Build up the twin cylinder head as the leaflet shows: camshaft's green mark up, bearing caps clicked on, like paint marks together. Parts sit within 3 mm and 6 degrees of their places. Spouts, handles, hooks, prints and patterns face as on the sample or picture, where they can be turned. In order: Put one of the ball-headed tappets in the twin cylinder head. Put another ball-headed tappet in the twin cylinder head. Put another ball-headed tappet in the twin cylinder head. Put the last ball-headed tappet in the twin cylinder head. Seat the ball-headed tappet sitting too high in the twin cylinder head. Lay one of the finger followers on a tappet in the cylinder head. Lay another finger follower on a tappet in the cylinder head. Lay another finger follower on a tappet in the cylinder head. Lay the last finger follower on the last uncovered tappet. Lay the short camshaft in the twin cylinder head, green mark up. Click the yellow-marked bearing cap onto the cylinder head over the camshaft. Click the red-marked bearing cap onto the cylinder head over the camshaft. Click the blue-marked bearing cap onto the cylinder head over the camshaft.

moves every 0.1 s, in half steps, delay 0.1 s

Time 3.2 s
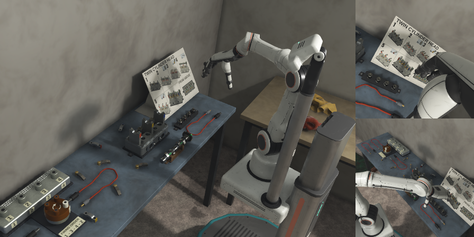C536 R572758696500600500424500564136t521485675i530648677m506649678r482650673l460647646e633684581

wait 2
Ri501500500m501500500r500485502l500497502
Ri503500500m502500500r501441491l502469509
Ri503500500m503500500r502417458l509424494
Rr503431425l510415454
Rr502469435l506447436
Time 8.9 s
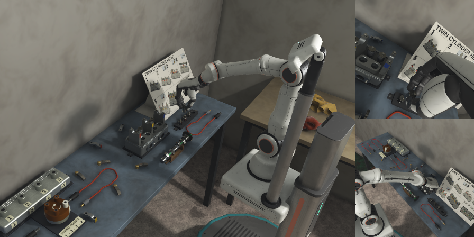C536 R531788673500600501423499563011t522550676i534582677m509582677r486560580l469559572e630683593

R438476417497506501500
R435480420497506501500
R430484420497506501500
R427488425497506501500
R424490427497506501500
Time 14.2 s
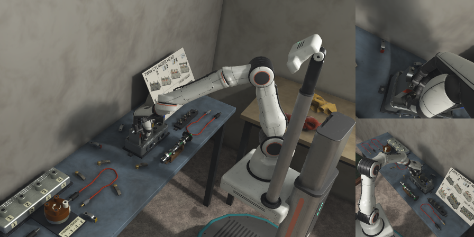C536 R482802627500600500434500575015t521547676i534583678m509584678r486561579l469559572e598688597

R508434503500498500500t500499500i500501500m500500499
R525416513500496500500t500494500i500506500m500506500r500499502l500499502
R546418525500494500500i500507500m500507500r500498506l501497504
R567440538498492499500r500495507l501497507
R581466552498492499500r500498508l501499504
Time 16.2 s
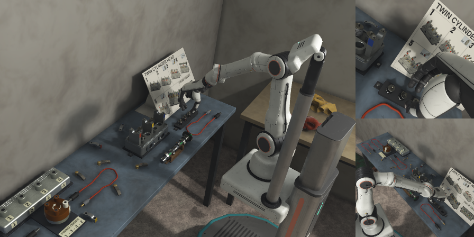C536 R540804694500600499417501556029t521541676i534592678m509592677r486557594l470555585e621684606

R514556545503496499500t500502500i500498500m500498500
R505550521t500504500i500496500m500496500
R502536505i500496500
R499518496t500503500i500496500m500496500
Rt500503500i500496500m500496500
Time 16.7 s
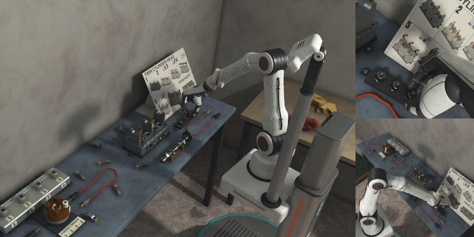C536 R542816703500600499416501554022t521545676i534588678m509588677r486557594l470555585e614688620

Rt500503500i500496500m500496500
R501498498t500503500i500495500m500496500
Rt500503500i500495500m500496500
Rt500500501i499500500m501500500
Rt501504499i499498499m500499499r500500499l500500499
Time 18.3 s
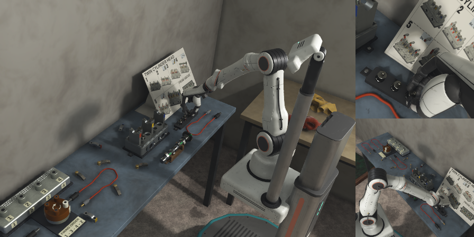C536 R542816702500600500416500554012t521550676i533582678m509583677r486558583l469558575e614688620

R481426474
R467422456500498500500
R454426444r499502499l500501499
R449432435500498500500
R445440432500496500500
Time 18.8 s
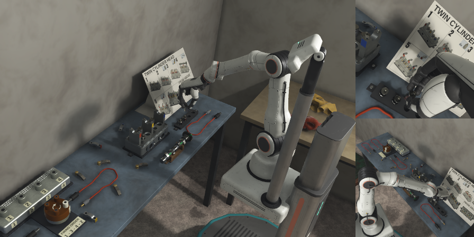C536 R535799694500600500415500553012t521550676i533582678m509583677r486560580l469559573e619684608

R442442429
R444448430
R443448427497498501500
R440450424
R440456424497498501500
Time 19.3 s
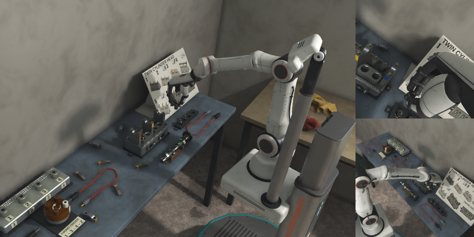C536 R520784675500600501414500552012t521550676i533582678m509583677r485561579l468560572e624683599

R438460423497496501500
R438464423
R436472422
R437484421498498499500
R439504421
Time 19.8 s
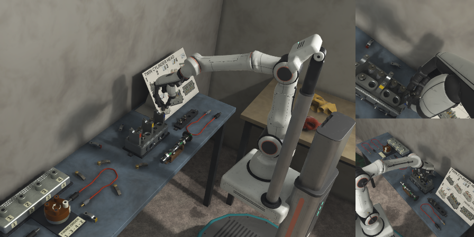C536 R503774654500600500413500550012t521550676i533582678m509583677r485561579l468560572e623683597

R442524424499498502500
R455554440499496502500
R470578460
R486582480
R496566492
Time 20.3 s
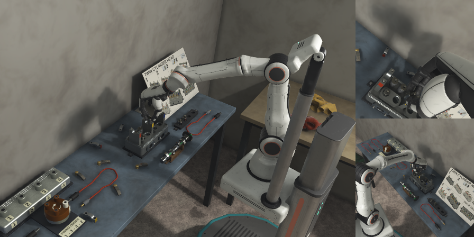C536 R489784636501600501412501548012t521550676i533582678m509583677r485561579l468560572e613684599

R503536499
R504512501
R504498501
R504498501499498502500
hold
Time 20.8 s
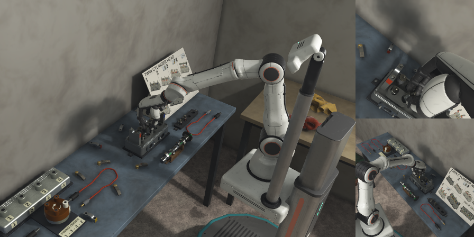C536 R488794635500600500412500548012t521550676i533582678m509583677r485561579l468560572e609685600

hold
hold
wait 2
R503498503
hold
hold
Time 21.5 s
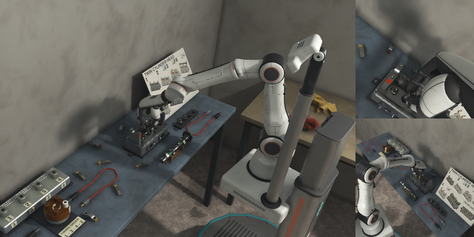C536 R488794635500600500412500547012t521550676i533582678m509583677r485561579l468560572e609685600

hold
R502506501
R502514501
R502518501
R502516501
R502516501
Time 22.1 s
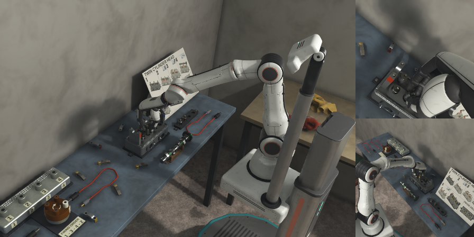C536 R487797636500600500412500547012t521550676i533582678m509583677r485561579l468560572e608685601

R504518501
R504518499t503512497i499493498m499493498
R503516499
R502508501
hold
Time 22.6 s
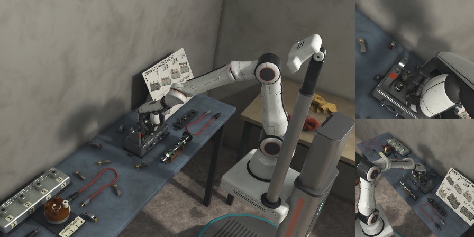C536 R487802636500600500412500547011t522549676i534582678m508581677r485561579l468560572e605686601

hold
R502500501t501510497i499495498m500497498
R502502501t500504499i500498499m500499499
Rt500499500i500501500m500501500
R502496501t500499500i500502500m500502500
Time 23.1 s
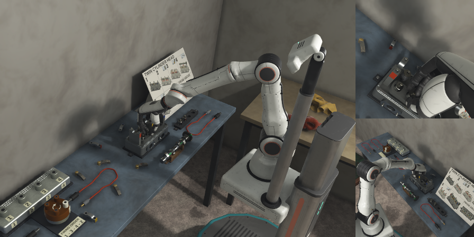C536 R488802636499600500412499547012t522548677i534582678m508582677r485561579l468560572e605686601

R502468501t500499499i500503500m500503500
R502434501500502500500t500501500i500501500m500501500
R508408507t500498500i500503500m500503500
R516402516t500493500i500508500m500508500r500498506l501498505
R532408537498502499500t500494500r500498505l501498504
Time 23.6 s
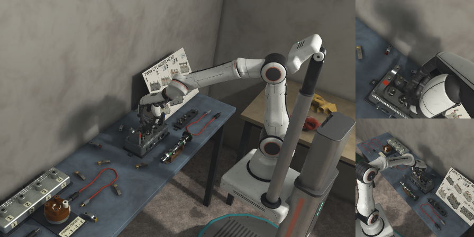C536 R488788637499600500412499548018t522546676i534586678m508585677r485561579l468559572e611684600

R547430553r500497509l501497508
R561462568500502500500r500500506l500500505
R568490577501502498500r500500505l500500504
R570514580501504498500r500500503l501500502
R570526580r500500503l501500502
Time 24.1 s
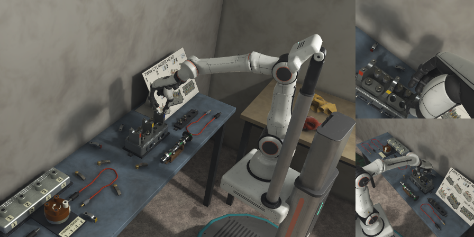C536 R502776653499600500413499550030t522541676i534592678m509592677r485559590l469557581e622683598

R566536576r500500502l501500502
R566542576501502498500r500499502l501499502
R563546573501504498500
R562550571r500499501
R561554568503502499500
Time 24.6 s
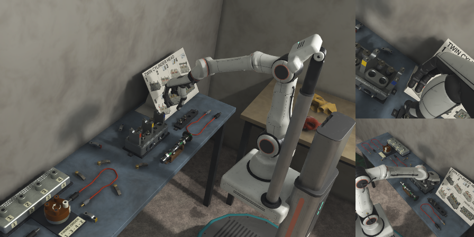C536 R520787674499600499414500552030t522541676i534592678m509592677r486557593l470556584e623683599

R559558567503504499500
R557564562
R550570556
R537576540503502499500
R522576521t500502500i500497500m500499500
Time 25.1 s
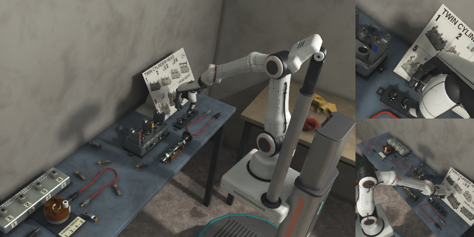C536 R534805691500600499415500553030t522541676i534592678m509592677r486557593l470556584e618684608

R513562507t500504500i500495500m500496500
R504540501t500504500m500496501
R501518498t500504500i500495500m500496500
Rt500504500i500495500m500496500
Ri500495500m500495500
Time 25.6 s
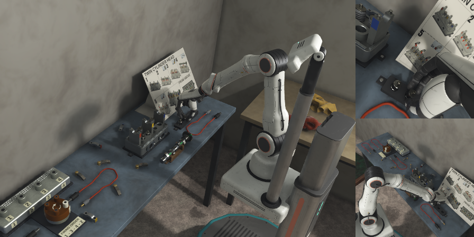C536 R536817693500600500416500554020t522545676i534586678m508587678r486557593l470556584e614686616

Rt499504500i500499500
Rt499504500m500495500
Rt500499500m500495500
Rt500502499i499496499m500498499
Rt501508497i499493498m500497497r500500497l500500497
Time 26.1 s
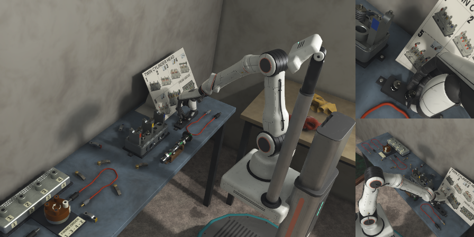C536 R536817693500600500416500554015t521547677i534585678m509582679r486557593l470556584e614686616

R501500498i499495499m500498498r500500496l501501496
R499500497t501510498r500500496
Rt501509498i499495499m500496499r500500496l501501496
R501498498i499494498m500496498r500501496
Rr500501496l501501497
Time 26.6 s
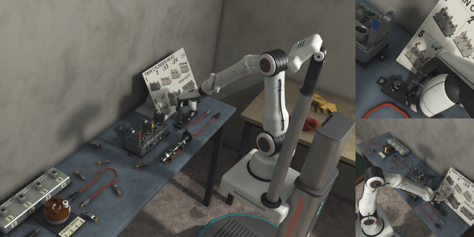C536 R536817693500600500416500554012t521550676i534583678m509582678r486557588l470557579e614686616

Rr500501496l500501497
R501484498500502500500
R501460498r500501496l500501497
R500434487500504500500t501510497r500501496l500501497
R501418466500508500500t502511497i498494498m500495498
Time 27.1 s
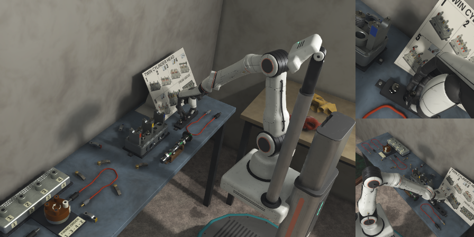C536 R536811692500600500416500555012t521549676i534583678m509582677r486559582l469558574e615686613

R495416443500510500500t502510497m500496498r499502498
R484428424500510500500t502511497m500495498
R472444416498510499500t502513496i499493498m500494498r499502499
R464456415499510497500i499492498
R453466418499510497500
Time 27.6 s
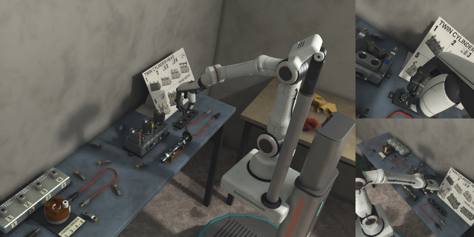C536 R531793674500600501422499563012t521550676i534583678m509582678r485561580l469559572e627683596

R437472421498510499500i498492497
R426478427498510499500
R417486435498510499500
R411496445497510501500
R406508454499510502500
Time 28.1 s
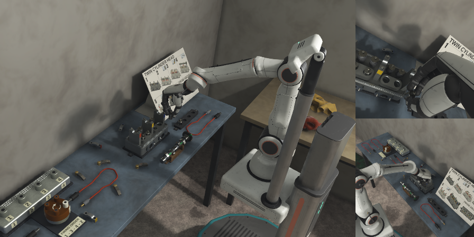C536 R512787655501600501429500570011t521550676i534583678m509582678r485561579l469559572e627683595

R416522466499508502500
R443538482499506502500
R471538492499506502500
R492520499
R502502501
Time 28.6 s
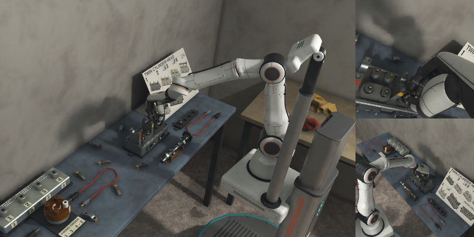C536 R496794648501600501434500575011t521550676i534583678m509582678r485561579l469559572e610685600

hold
hold
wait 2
R504498501
hold
R504498501
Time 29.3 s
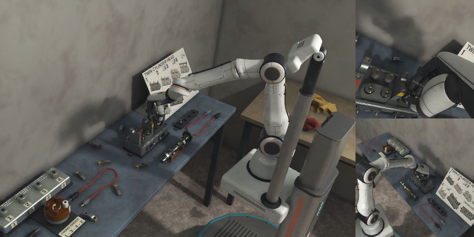C536 R496794649500600500434500575011t521550676i534583678m509582678r485561579l469559572e610685600

hold
hold
R502506501
R502516501
R502522501
R502522501
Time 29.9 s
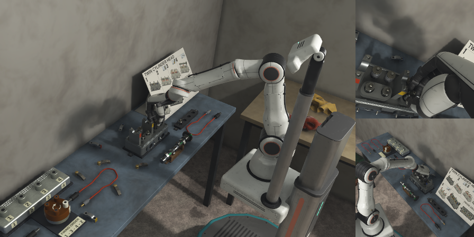C536 R496797649500600500434500575011t521550676i534583678m509582678r485561579l469559572e609685601

R502520501
R502520501
R504512501
hold
hold
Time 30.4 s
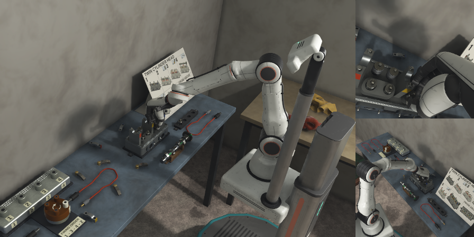C536 R496802649500600500434500575011t521550676i534583678m509582678r485561579l469559572e607686602

R503498499t502510497i499494498m499495498
Rt501503499i500498499m500498499
R502500501t500499500i500501500m500501500
R502494501t500499500i500501500
R504464499500498500500t500499500i500502500m500503500
R510430501499496502500t500501500i499500500m500501500
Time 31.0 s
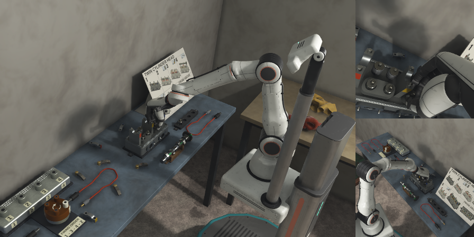C536 R496802649500600500434500575015t522548676i534585678m509583678r485561579l469559572e607686601

R536416506499492502500t500497500i499503500m500503500
R565426514498490499500t500493500i500507500m500508500r500498505l501498503
R590452527498488499500l501496505
R600482541498488499500r501496506l501498507
R596508557498488499500i500501500r500499507
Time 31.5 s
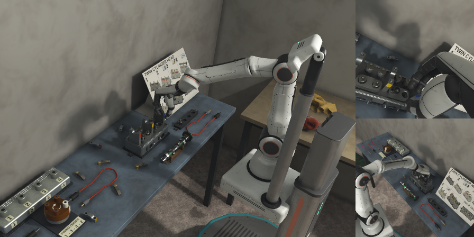C536 R508785652499600500429499570028t521542676i534591678m509591678r486559583l469557575e625683596

R582522567501488498500r500499506l501500503
R564536578501488498500r500500506l500500502
R548546580501488498500r500500503l500500502
R529560580501488498500r500500503l500500502
R515572573500488500500l501500502
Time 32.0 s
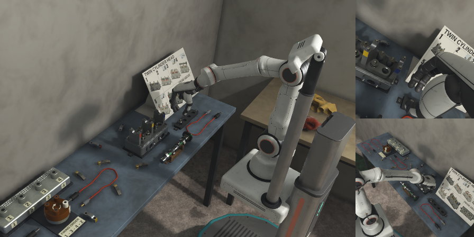C536 R528792670500600499421500561030t521541676i534592678m509592678r486557592l469556581e628683595

R507580553502490501500l501500502
R504586531502492501500i500499500
R502576513t500504500i500494500m500495500
R501558503503498499500
R501532498t500504500i500494499m500495500
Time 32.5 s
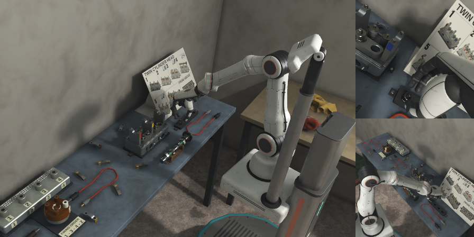C536 R530813683500600499416501554028t521542676i534591678m509591678r486557594l470556584e615685610

Rt500503500i500494499m500495500
Rt500503500i500498500m500495500
R501498496t500503500i500501500m500495500
Rt500504500m500495500
Rt500504500m500495500
